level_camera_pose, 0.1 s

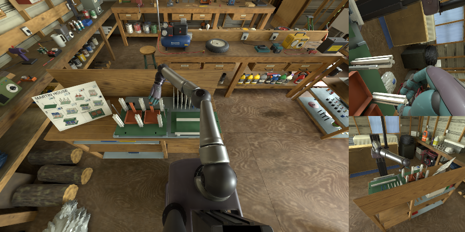R -161 637 544, -58 80 -12, 17 -2 -98, 17, tips 15 31 125, 23 63 126, 6 63 125, -10 40 66, -22 39 60. Base. Head 0 56. Camera 873, 0 83 56, 100 0 0
R460659386442580488517498402017t500500500i500500500m500500500r500500500l500500500 B500500500 E500500

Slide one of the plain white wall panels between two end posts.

R460666386442580488517498401017m501500500l501499500
